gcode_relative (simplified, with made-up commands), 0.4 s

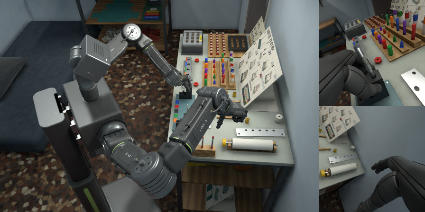R 466 -326 390, 0 0 -100, 100 0 0, 81, tips 13 -11 103, 20 89 104, 5 90 105, -8 33 56, -18 32 51. L 580 175 92, 32 -18 -93, -52 -85 -1, 17, tips 13 -23 104, 19 -53 105, 5 -53 106, -8 -36 47, -18 -35 43. Base. Camera 3 -847 1190, 25 64 -72, 90 -43 -7

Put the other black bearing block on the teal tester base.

T1 M100 (little) 0.1 -0.6 -0.8
T2 G91 G1 X-0.5 Y-0.5 Z2.6 A0.0 B0.0 C0.0 S22.9
T2 M100 (thumb) -2.1 16.9 3.4
T2 M100 (index) -0.2 -10.8 2.3
T2 M100 (middle) 0.1 -10.8 2.5
